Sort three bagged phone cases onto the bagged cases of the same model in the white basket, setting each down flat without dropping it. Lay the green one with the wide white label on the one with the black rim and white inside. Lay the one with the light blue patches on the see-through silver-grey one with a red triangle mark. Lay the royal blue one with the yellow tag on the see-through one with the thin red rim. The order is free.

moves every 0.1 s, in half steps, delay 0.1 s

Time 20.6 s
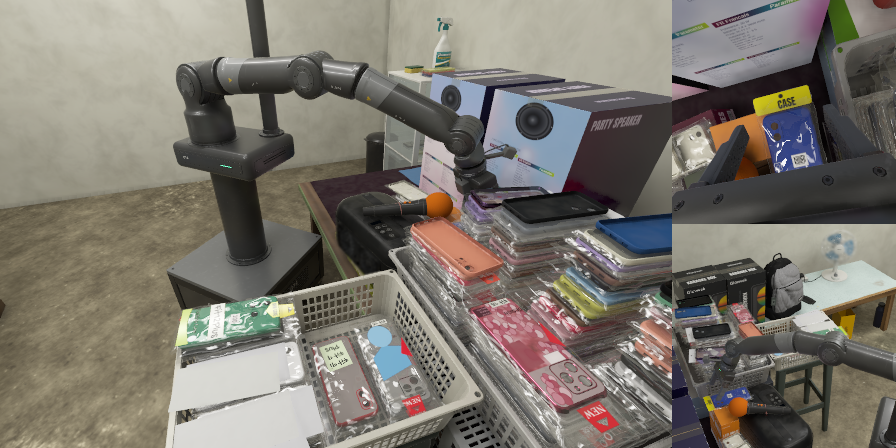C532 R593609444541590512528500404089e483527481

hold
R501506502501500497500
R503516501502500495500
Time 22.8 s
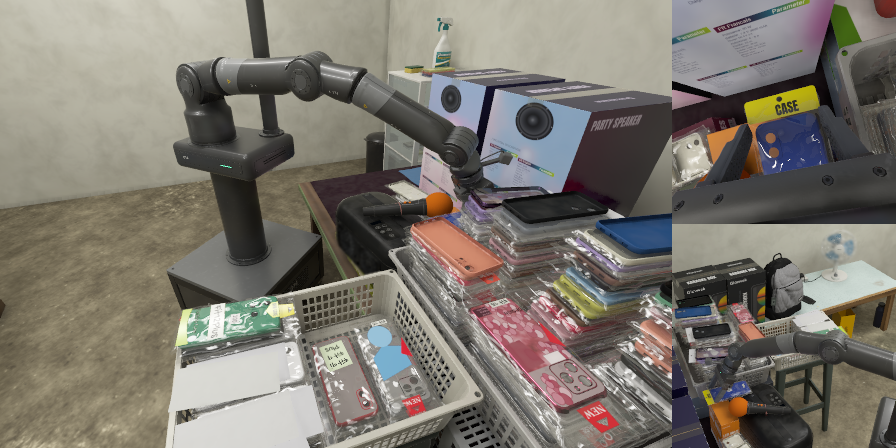C532 R595607444549586515529500404079e481525479

R492406503500502500500
R486396507500506500500
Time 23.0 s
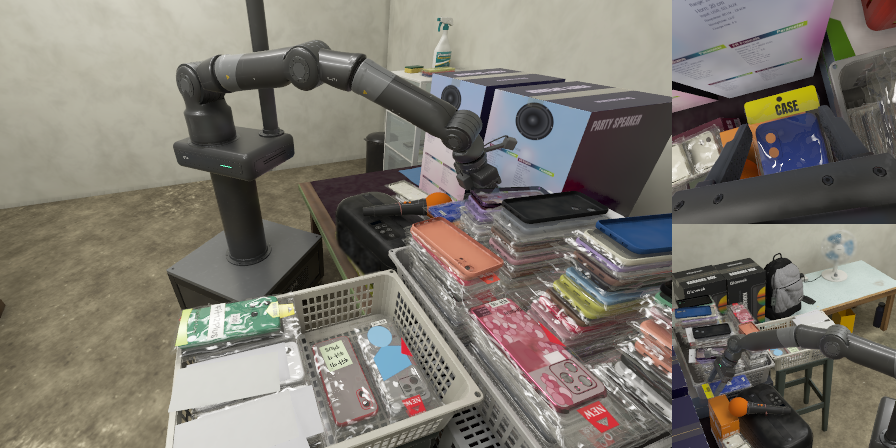C532 R594598444549586515529500404079e480517479

R475388507500508500500
R465388502501512502500
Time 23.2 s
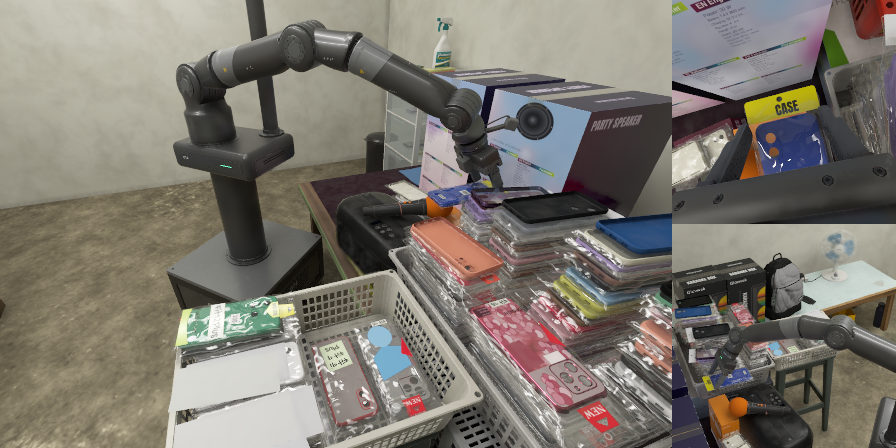C532 R592586445550586513526500403079e477505481

R449400482501520502500
R436418461500526500500
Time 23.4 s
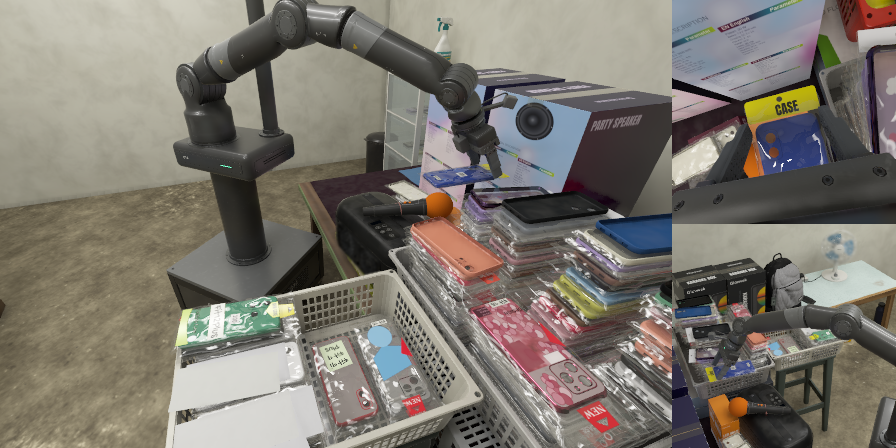C532 R587575444550586510519500402079e473493482

R422444434500530500500
R414466416500536500500e453436499
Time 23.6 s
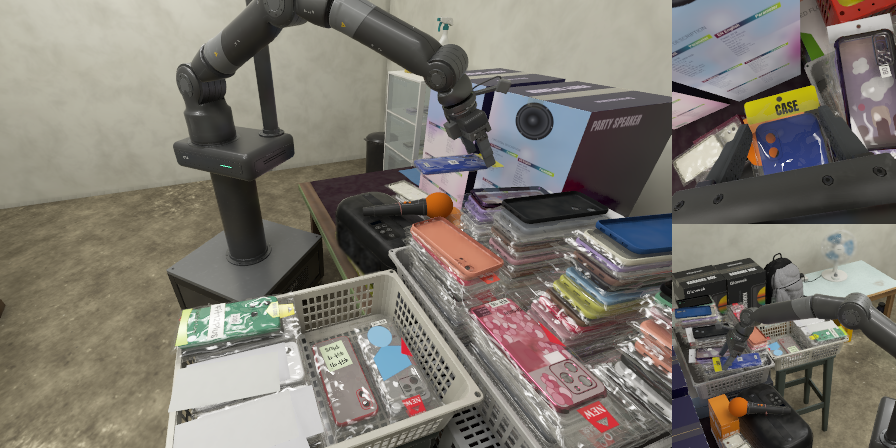C532 R579568438551586504508500400079e467483482

R407484401500538500500e458450495
R408488399500538500500
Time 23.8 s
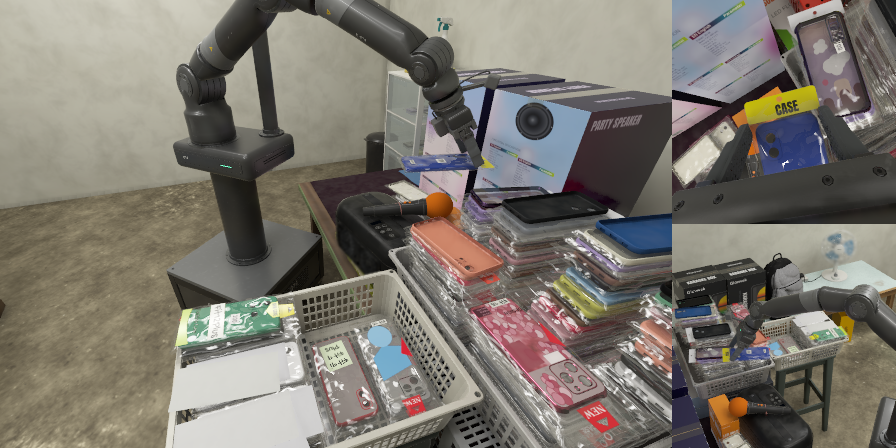C532 R569566427552586497494500400079e462478482

R406492395500538500500
R411492395500540500500
